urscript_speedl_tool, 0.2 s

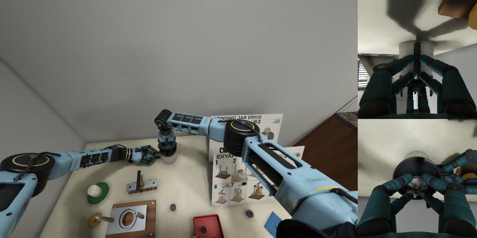R -64 601 369, 0 100 0, -99 0 -16, 13, tips 19 -15 130, 19 15 130, -19 13 130, -19 -14 130. L -148 668 347, 83 50 24, -27 0 96, 6, tips 18 11 131, 19 -11 130, -19 -12 130, -19 11 130. Base. Head -6 46. Camera 734, 0 72 70, 100 0 0

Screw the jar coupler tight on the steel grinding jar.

speedl(in_tool([-0.003, 0.000, -0.005, 0.00, 0.00, 0.87]), a=5) # right
rq_move(253) # right
set_thumb([0.006, -0.046, 0.015]) # right
set_index([-0.005, 0.081, 0.030]) # right
set_middle([-0.005, 0.071, 0.026]) # right
set_ring([-0.005, -0.076, 0.030]) # right
speedl(in_tool([0.000, 0.000, 0.000, 0.00, 0.00, 0.00]), a=5) # left
rq_move(255) # left
set_thumb([0.000, 0.000, 0.000]) # left
set_index([0.000, 0.000, 0.000]) # left
set_middle([0.000, 0.000, 0.000]) # left
set_ring([0.000, 0.000, 0.000]) # left
set_base([0.000, 0.000, 0.00])
set_head([0.00, 0.00])
